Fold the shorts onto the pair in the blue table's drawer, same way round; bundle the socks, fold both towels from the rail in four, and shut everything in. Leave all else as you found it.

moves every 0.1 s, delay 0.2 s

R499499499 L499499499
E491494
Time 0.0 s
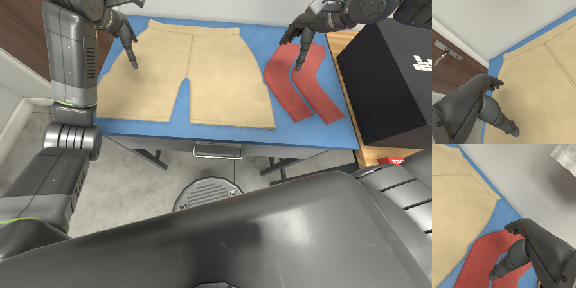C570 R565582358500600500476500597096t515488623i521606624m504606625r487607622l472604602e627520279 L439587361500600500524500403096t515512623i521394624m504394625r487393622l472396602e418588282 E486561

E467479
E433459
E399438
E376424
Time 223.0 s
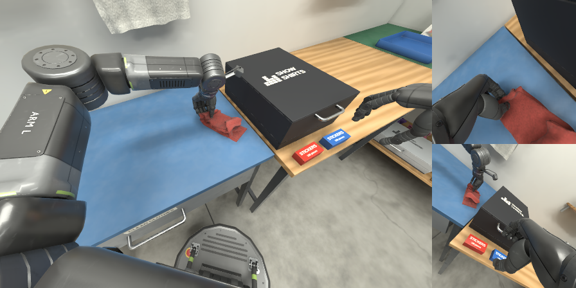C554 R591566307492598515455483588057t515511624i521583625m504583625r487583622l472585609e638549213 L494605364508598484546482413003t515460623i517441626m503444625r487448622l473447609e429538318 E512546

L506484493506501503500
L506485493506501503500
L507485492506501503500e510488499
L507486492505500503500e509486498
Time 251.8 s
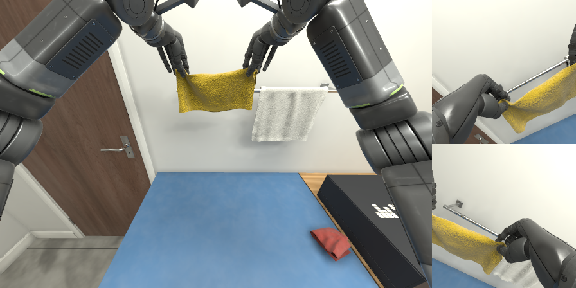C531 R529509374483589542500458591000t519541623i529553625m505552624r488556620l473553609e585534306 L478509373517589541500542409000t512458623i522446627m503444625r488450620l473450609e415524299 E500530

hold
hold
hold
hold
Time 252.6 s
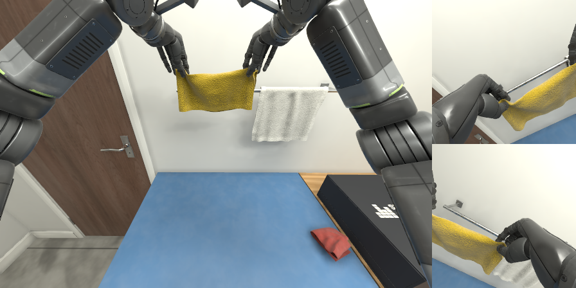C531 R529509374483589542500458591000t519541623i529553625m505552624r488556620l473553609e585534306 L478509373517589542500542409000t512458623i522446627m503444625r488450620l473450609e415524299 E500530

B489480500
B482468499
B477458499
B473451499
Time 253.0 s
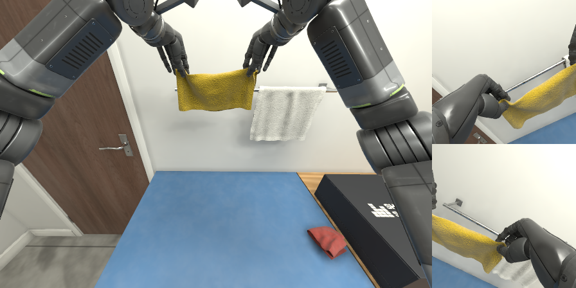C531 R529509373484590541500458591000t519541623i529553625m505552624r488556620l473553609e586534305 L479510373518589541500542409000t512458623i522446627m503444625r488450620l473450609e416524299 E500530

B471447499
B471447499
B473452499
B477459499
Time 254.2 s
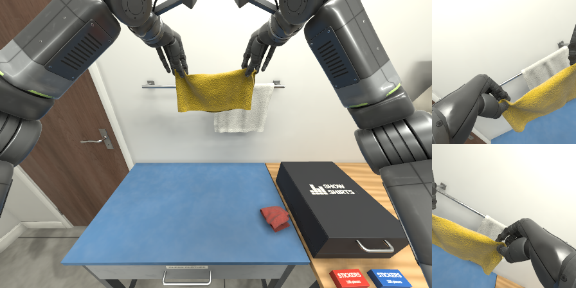C531 R528509374483589542500458591000t519541623i529553625m505552624r488556620l473553609e585533306 L478510374518589541500542409000t512458623i522446627m503444625r488450620l473450609e415524299 E500530

hold
hold
hold
hold
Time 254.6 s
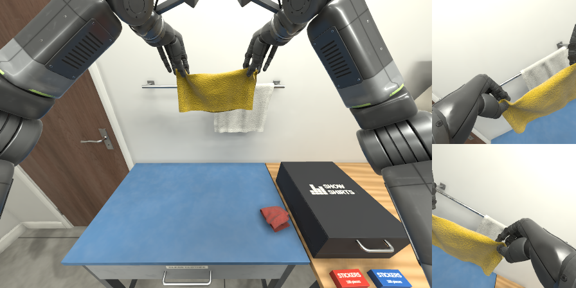C531 R529509373483589542500458591000t519541623i529553625m505552624r488556620l473553609e584534306 L478509373517589542500542409000t512458623i522446627m503444625r488450620l473451609e414524299 E500530

hold
hold
hold
hold
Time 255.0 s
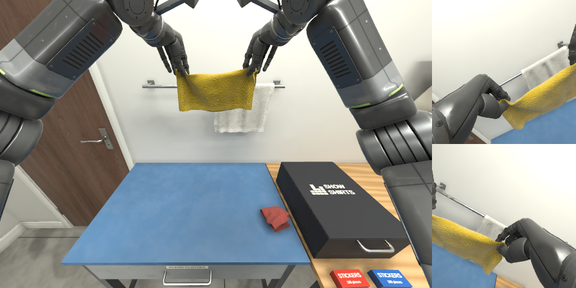C531 R529509374483589542500458591000t519541623i529553625m505552624r488556620l473553609e585534306 L478509374517589541500542409000t512458623i522446627m503444625r488450620l473450609e415524299 E500530

R501520498499500500500 L500520498499500500500
R500542499498500500500 L500542499498500500500
R500553500497500500500 L500553500498500500500
R500551500 L500551500498500500500e483526501
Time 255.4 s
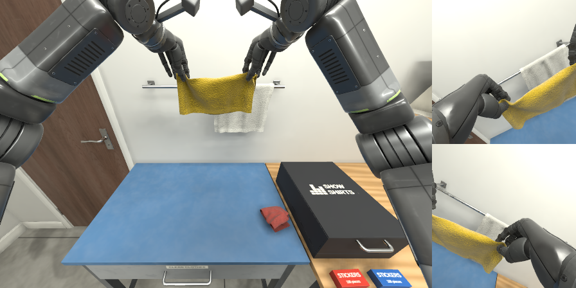C531 R529515373483590541500458591000t519541623i529553625m505552624r488556620l473553609e586536307 L478515373517590541500541409000t512458623i522446627m503444625r488450620l473451609e414526300 E500530

R500550498498500500500 L500550498497500500500e485525500
R500551497497499500500 L500550497497500500500e487525500
R500551498497499500500 L500551497497500500500e488527500
R501551499498500500500 L500550499498500500500e491524500
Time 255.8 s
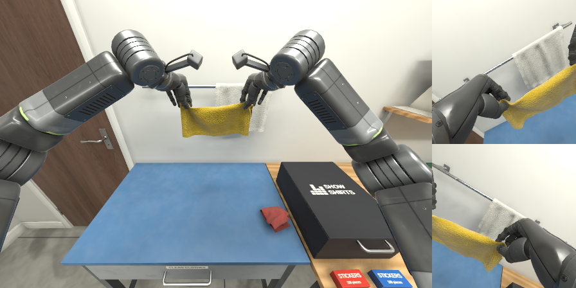C531 R529537373483591538500461592000t519541623i529553625m505552624r488556620l473553609e592551307 L478538373517591538500538408000t512458623i522446627m503444625r488450620l473451609e407537300 E500530

R500552499497500500500 L500551499497500500500
R500550499497500500500e509527493 L500550499497500500500
R500550499497500500500e511525491 L500551499497500500500
R501551498 L500551499498500500500
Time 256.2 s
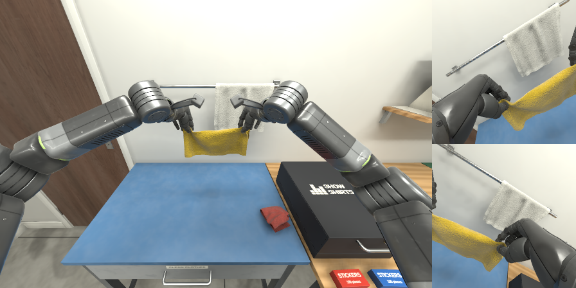C531 R528559373483592534500465594000t519540623i529553625m505552624r488556620l473553609e597564305 L478560373518592534500535406000t512458623i522447627m503444625r488450620l473450609e402548300 E500530

R500551498498499500500 L500550498498500500500
R500551499497499500500 L500550498498500500500
R500551499497500500500 L500550499498500500500e497522497
R500549499498500500500 L500550499498500500500e500520498
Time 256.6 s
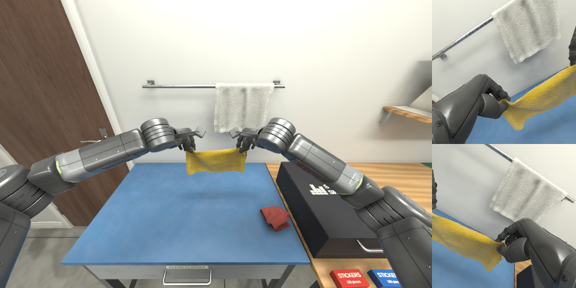C531 R529582373483593531499468595000t519540623i529553625m505552624r488556620l473553609e601576301 L478582373518593531500531405000t512458623i522447627m503444625r488450620l473451609e400559300 E500530

R500549499498500500500 L500550499497500500500e501522498
R500551499498500500500 L500551499e501525497
R500552499498500500500 L500550499498499500500e502524497
R500547499498500500500 L500546498498499500500e503522497
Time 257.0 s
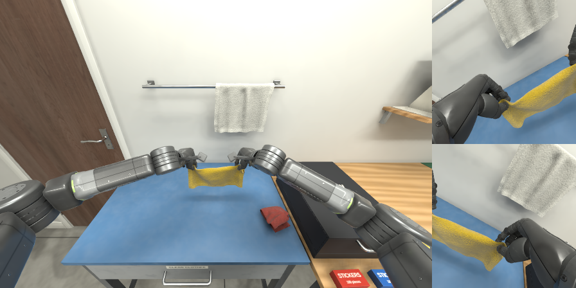C531 R529604373482594528500472596000t519540623i529553625m505552624r488556620l473553609e603586296 L478604373518595528500528404000t512458623i522447626m503444625r488450620l473450609e399569298 E500530

R500529499 L500529498
R500508499 L500509499
hold
hold
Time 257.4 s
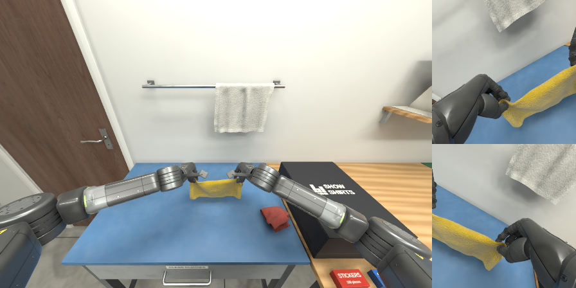C531 R529620373482595526500474597000t519540623i529553625m505552624r488556620l473553609e602594292 L478620372517595526501526403000t512458623i522447626m503444625r488450620l473450609e400578297 E500530

hold
hold
R500499500 L500498500
R500499500 L500498500
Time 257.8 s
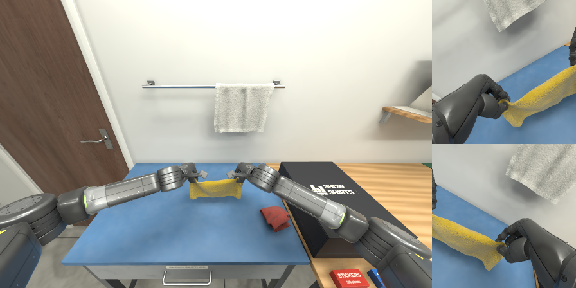C531 R529620373483595526500474597000t519540623i529553625m505552624r488556620l473553609e602594292 L478620372517595526501526403000t512458623i522447626m503444625r488450620l473450609e400578297 E500530

hold
hold
hold
E500501
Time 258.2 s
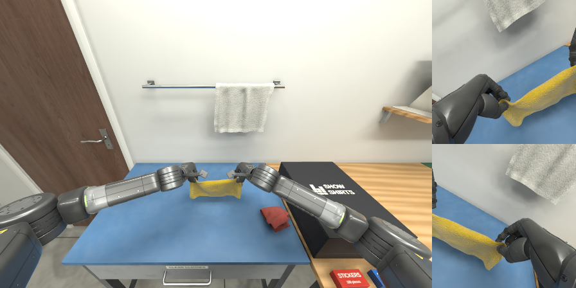C531 R529620373482595526500474597000t519540623i529553625m505552624r488556620l473553609e602594292 L478620373517595526501526403000t512458623i522447626m503444625r488450620l473450609e401578297 E500530

E500516
E500541
E500564
E500569
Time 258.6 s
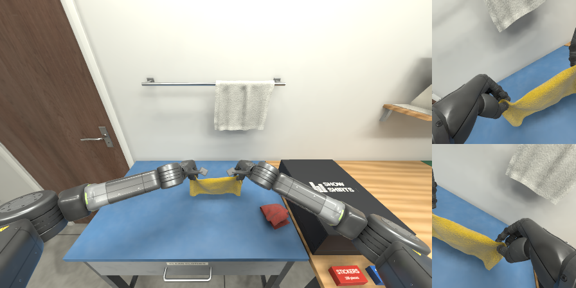C532 R529620373482595526500474597000t519540623i529553625m505552624r488556620l473553609e602594293 L478619373517595526501526403000t512458623i522447626m503444625r488450620l473451609e401577298 E500532

E500552
hold
hold
hold
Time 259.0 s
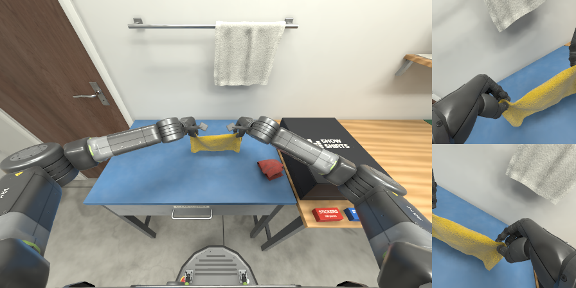C547 R529615376482595526500474597000t519540623i529553625m505552624r488556620l473553609e602588295 L478614375517595526501526403000t512458623i522447626m503444625r488450620l473450609e401572300 E500547

hold
hold
hold
hold
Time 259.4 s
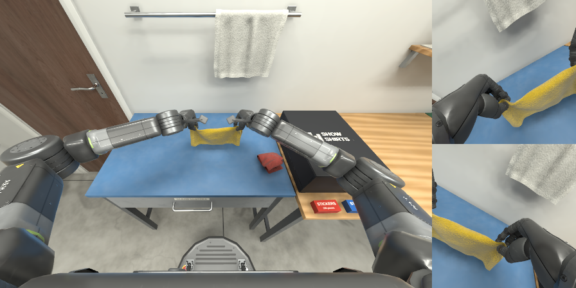C549 R529614376482595526500474597000t519540623i529553625m505552624r488556620l473553609e602588295 L478614376517595526501526403000t512458623i522447626m503444625r488450620l473451609e401572300 E500548

hold
hold
hold
R501505497501500500500 L500505497501500500500
R501511494502500500500 L500511494502500500500
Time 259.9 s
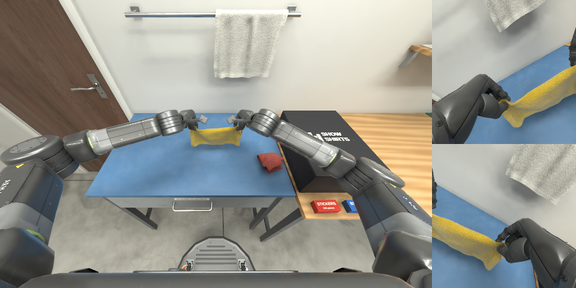C549 R529614376482595526500474597000t519540623i529553625m505552624r488556620l473553609e602588295 L478614376517595526501526403000t512458623i522447626m503444625r488450620l473451609e401572300 E500548

R500514492502500500500 L500514492502500500500
R500513491503500500500 L500513491503501500500
R500514486504500500500 L500513486504500500500
R500513479505500500500e509509486 L500513479505500500500
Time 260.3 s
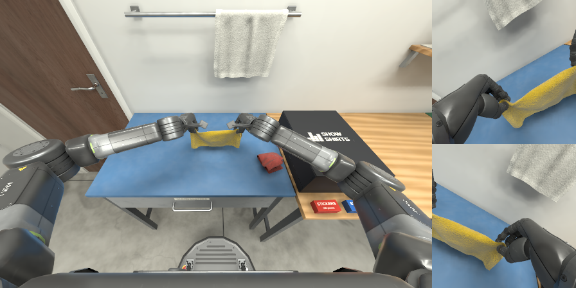C549 R529618374482595528500472596000t519540623i529553625m505552624r488556620l473553609e603591293 L478618374517595528501528404000t512458623i522447626m503444625r488450620l473450609e400575299 E500548

R500512475506500500500 L500513475506500500500
R500511475506500500500 L500512474506500500500
R500512477505500500500 L500512477505500500500e495511490
R500513480505499500500 L500513480505500500500e496510491
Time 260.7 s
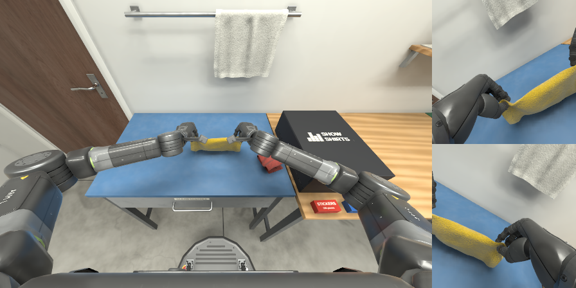C549 R529624367482592534500465594000t519540623i529553625m505552624r488556620l473553609e606595287 L478624366518592534501535406000t512458623i522447627m503444625r488450620l473450609e397580294 E500548

R500513481505499500500 L500513482505500500500
R501514481504500500500 L501513481504500500500
R500514481504500500500 L500513481504500500500
R500513481505500500500 L500513481505500500500
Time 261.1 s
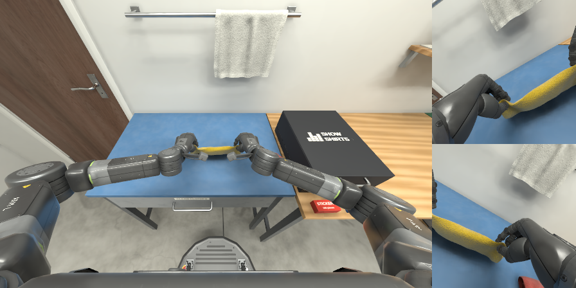C549 R529630359482589541499458591000t519541623i529553625m505552625r488556620l473553609e609600280 L478629358518589541501542409000t512458623i522446627m503444625r488450620l473451609e396586290 E500548

R500513481505500500500 L500514481505500500500
R500514481504500500500 L500514481504500500500
R500514482504500500500e502507487 L500514482504500500500e499510492
R500514482504500500500 L500514482504500500500
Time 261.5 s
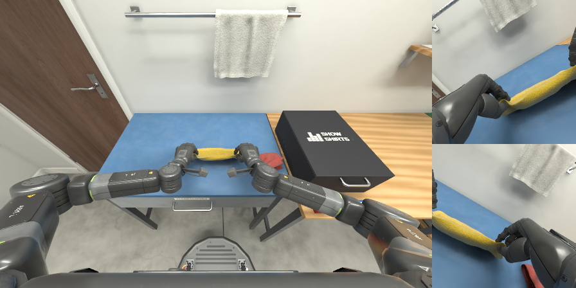C549 R529636351482586547499452588000t519541623i529553625m505552625r488556620l473553609e610605273 L479635351518586547501548412000t512458623i522446627m503444625r488450620l473451609e395592285 E500548

R500514482504500500500 L500514482504500500500
R500514481503500500500 L500514481503500500500
R500513479503500500500 L500513479503500500500
R500512477503500500500 L500512477503500500500
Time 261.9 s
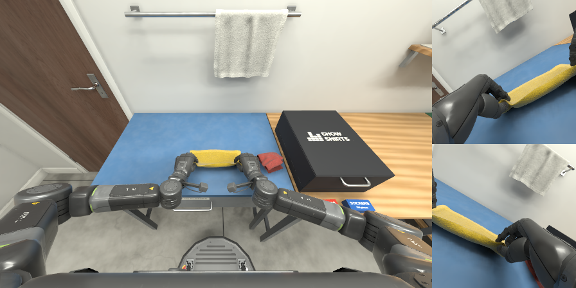C549 R529642344482583552500447585000t519541623i529553626m505552625r488556620l473553609e611608267 L479641343517583552501553415000t512458623i522446627m503444625r488450620l473451609e394596281 E500548

R500512476 L500511476e501509490
R500510478502500500500 L501510478502500500500e501507492
R500506486 L501506486
L500502496
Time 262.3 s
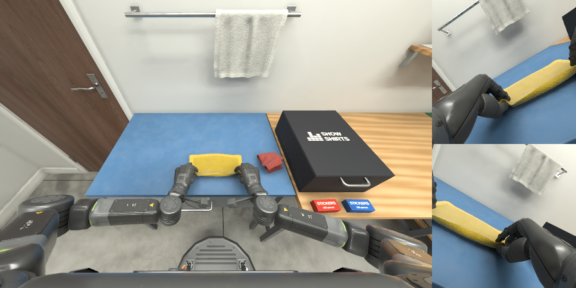C549 R529647334482581555500444583000t519541623i529553626m505552625r488556620l473553609e611611259 L479647334517581555501556417000t512458623i522446627m503444625r488450620l473451609e394601277 E500548

hold
hold
hold
hold
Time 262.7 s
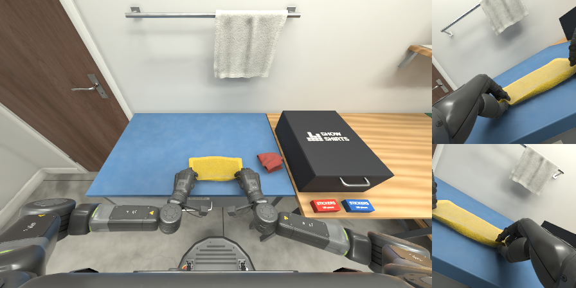C548 R529649331482581556500443582000t519541623i529553626m505552625r488556620l473553609e611612257 L479649331517581557501557418000t512458623i522446627m503444625r488450620l473451609e395602275 E500548

R500501501
R500502502
hold
hold
hold
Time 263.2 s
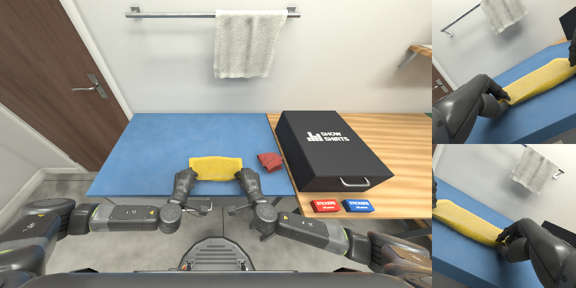C548 R529649331482581556500443582000t519541623i529553626m505552625r488556620l473553609e611612257 L479648331517581556501557418000t512458623i522446627m503444625r488450620l473451609e395602275 E500548

R500500500t500527487i491485494m500494497r500501501l500501500 L500500499t507474487i497519491m502509496r500499500l499499500
R500499499t498511495i492494497m499503499r500505501l499507501 L500499498t505490495i498506496m501501498r500492501l499495500
R501498498t497492500i494510500m499512500r500509501l500514501 L500498498t503508500i499493498m501492499r500485502l497484501
R500498498t499485501i497512499m500515501r499510501 L500498498t502516502i498487500m500490500r500489501l499484500
R500498498t500483502i498512499m500513501 L500498498t503518502i498487499m501490500r500490501l500490500
R500497497t500489501m500506500l500505500 L500497498t501511502m500495501l501493499
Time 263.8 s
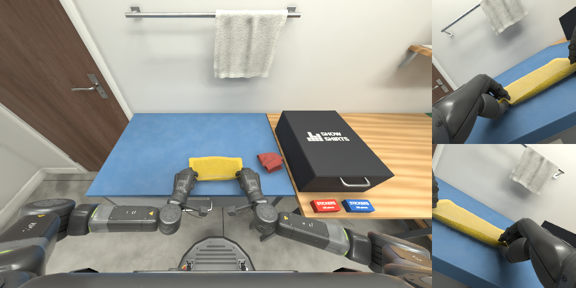C549 R529649331482581556500443582001t515541623i523557626m504557624r488561621l472560610e612612257 L479648330517581556501557418002t513459622i522444626m503441625r488442621l472444610e394602275 E500548

R500498497t500491501i499502500m500501500r500501500 L500498498t500506501i499498500l501496500
R500499497t499492501i500499500 L500498497t500504500
R500499498t499493501 Lm500501500
R500498498t499489501i500503500m500503500r500504500l500504500 L500497498t499505500i500498500m500499500r500497500l500497500
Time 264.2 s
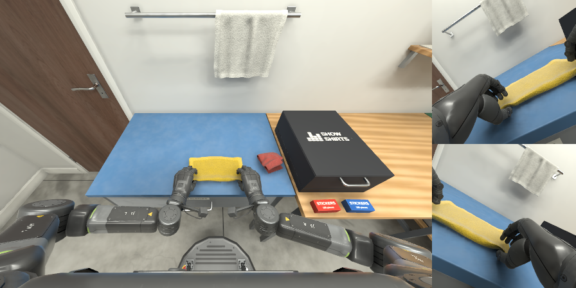C548 R529648330482581556500443582025t515528624i521569625m504568625r487568622l472569610e612612256 L479647329517581556501557418026t516473624i521431625m504432626r488433622l472431609e394602275 E500548

R500492497498500500500t499487501i500505500m500505500r500505500l500505500e503496505 L500491497498500500500t499508501i500495500m500495500r500494500l500495500
R500485495495500500500t500488500m500504500 L500484496495500500500t500505501r500495500
R500481495494500500500t500495500 L500480496494500500500t500501500
R500481497495500500500t500504500 L500482496495500500500
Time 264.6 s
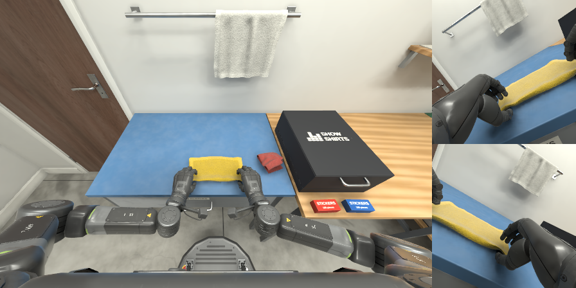C548 R529646328482581555500444583035t515520624i521570625m504571625r487571622l472573610e613611257 L479646328517581555501556417033t515478624i521430626m504431626r488430622l472428610e394602274 E500548

R500488498497500499500t500506500 L500488498497500500500
Lt500499500
hold
L500500500
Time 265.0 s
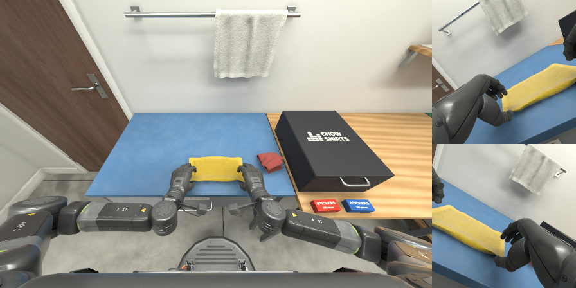C549 R529640326483585550500450586039t515519624i521572625m504572625r487573622l472574610e614609259 L479639326517585550501550414037t515479624i521428626m504427626r488427622l472426610e392599275 E500548

Rt500501500
hold
L500500501
L500501501
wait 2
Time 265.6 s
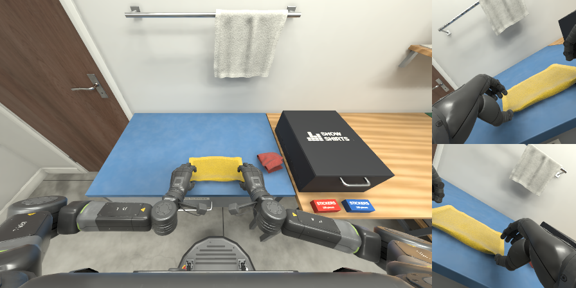C549 R529639326483585550499450586037t515521624i521572625m504572625r487573622l472574610e614609259 L479639326517585550501550414037t515479625i521428626m504427626r488427622l472426610e392599275 E500548

hold
R496496504497494498500t500495500i500505500m500505500r500505500l500506500 L492491503499501500500t500505500i500495500m500495500r500495500l500495500e491488501
R491492507495488497500 L483482506498501500500l500494500e482477499
R489490509494485496500 L478478508498502500500
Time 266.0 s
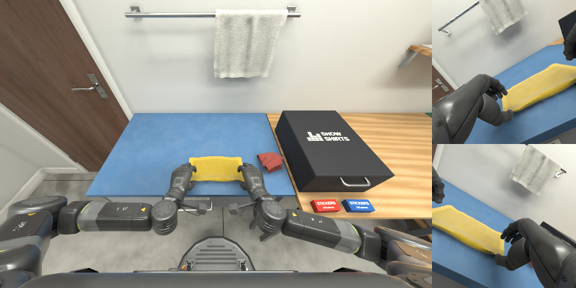C549 R529639326483586549499450587037t515521624i521573625m504573625r487573622l472575610e614609259 L478639326518585549500550413037t515479625i521427626m504427626r488427622l472425610e392599275 E500548

R489491508494485495500 L479479508498502500500
R490492508494485495500 L479479507498502500500
R490491508494485496500 L480479507498502500500
R490491508494485496500 L480478507498502500500
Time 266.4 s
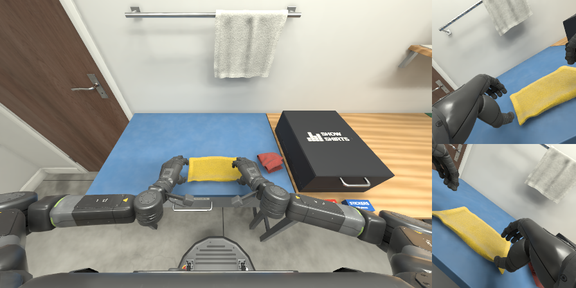C549 R524636329479590537477458588046t515516624i521577625m504577625r487578622l472580610e616603266 L470630329519587546498547412046t515484625i521423626m504422626r488422622l472420610e384589273 E500548

R490491508494485496500 L480479507498502500500
R490491508494486496500 L479479507498502500500
R489491508494486495500 L479479507498502500500
R489491507494485495500e496475526 L480479507498502500500
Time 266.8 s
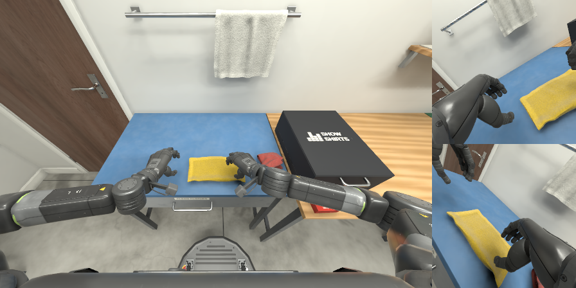C549 R520633333479595524455468584046t515516624i521577625m504577625r487578622l472580610e617595275 L461622332520588543495545411047t515484625i521423626m504422626r488422622l472420610e376578268 E500548

R488491507494485496500 L480479507
R483494507495485495500 L481479508499502500500
R476499506497485494500 L482482508
R473502506498484493500 L481483508500501500500
